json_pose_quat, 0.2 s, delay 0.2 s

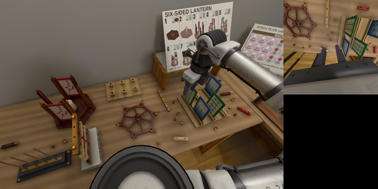R 615 -206 237, 0 1 -100, 59 -80 -1, 30. Base. Head 0 52. Camera 245 0 679, 62 0 -79, 0 -100 0
{"arm": {"position": [0.615, -0.206, 0.237], "rotation": [0.004, -0.950, -0.312, -0.002], "gripper": 0.030}, "base": [0.000, 0.000, 0.000], "head": [0.001, 0.908]}

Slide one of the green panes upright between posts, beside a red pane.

{"arm": {"position": [0.625, -0.327, 0.230], "rotation": [-0.001, -0.978, -0.207, -0.001]}, "head": [0.000, 0.906]}
